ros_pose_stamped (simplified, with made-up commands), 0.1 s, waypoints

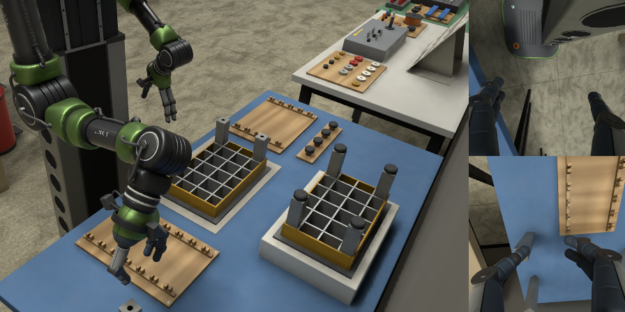R 487 -254 159, -1 1 -100, -18 98 2, 54, tips 0 -36 145, 12 35 147, -12 35 146. L -49 223 78, -10 0 -99, -99 5 10, 126, tips 0 75 145, 12 -74 147, -12 -74 147. Base. Camera 931 -564 822, -50 63 -60, 73 68 9
right_pose: {position: {x: 0.4865, y: -0.2538, z: 0.1593}, orientation: {x: 0.089, y: -0.996, z: -0.007, w: 0.003}}
right_gripper: {position: 0.0536}
right_thumb: {thumb_x: 0.0000, thumb_y: -0.0356, thumb_z: 0.1454}
right_index: {index_x: 0.0115, index_y: 0.0349, index_z: 0.1467}
right_middle: {middle_x: -0.0115, middle_y: 0.0353, middle_z: 0.1464}
left_pose: {position: {x: -0.0488, y: 0.2235, z: 0.0779}, orientation: {x: 0.687, y: -0.725, z: -0.036, w: 0.037}}
left_gripper: {position: 0.1261}
left_thumb: {thumb_x: 0.0000, thumb_y: 0.0752, thumb_z: 0.1454}
left_index: {index_x: 0.0115, index_y: -0.0741, index_z: 0.1465}
left_middle: {middle_x: -0.0115, middle_y: -0.0741, middle_z: 0.1465}
base: {forward: 0.0000, left: 0.0000, turn_left: 0.000}

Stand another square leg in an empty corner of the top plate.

right_pose: {position: {x: 0.5203, y: -0.2975, z: 0.1543}, orientation: {x: 0.019, y: -1.000, z: -0.002, w: -0.001}}
right_gripper: {position: 0.0532}
right_thumb: {thumb_x: 0.0000, thumb_y: -0.0354, thumb_z: 0.1452}
right_index: {index_x: 0.0115, index_y: 0.0350, index_z: 0.1466}
right_middle: {middle_x: -0.0115, middle_y: 0.0350, middle_z: 0.1471}
left_pose: {position: {x: -0.0490, y: 0.2242, z: 0.0776}, orientation: {x: 0.687, y: -0.725, z: -0.036, w: 0.037}}
base: {forward: -0.0003, left: 0.0004, turn_left: 0.000}
